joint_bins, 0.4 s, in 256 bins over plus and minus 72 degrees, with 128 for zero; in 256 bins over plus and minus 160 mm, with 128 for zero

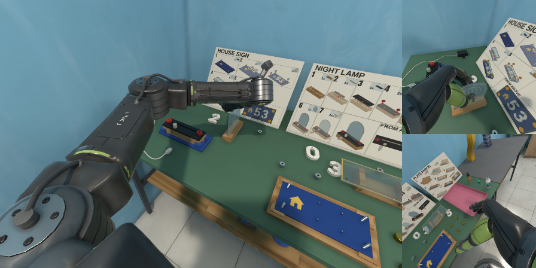R joints 77 114 -36 138 -82 76 -65, 323 -364 1106, 55 52 -65, 46 -84 -28, 96, tips 15 -12 123, 21 106 124, 4 106 125, -13 107 122, -28 104 102. L joints 90 36 -93 81 41 -98 152, 647 319 927, 61 8 -79, 12 -99 0, 15, tips 15 -32 124, 24 -62 125, 6 -61 126, -10 -40 66, -21 -39 60. Torso joints 328. Base. Head 39 41. Camera 86 52 1304, 58 47 -66, 63 -78 0

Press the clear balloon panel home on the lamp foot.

128 128 128 128 128 128 128 255 128 128 128 128 128 128 128 128 128 128 128 128 128 128 128 128 128 128 128 128 129 128 4 128 124 128 128 133 128 128 134 127 128 128 128 128 128 128 128 128 128 128 128 128
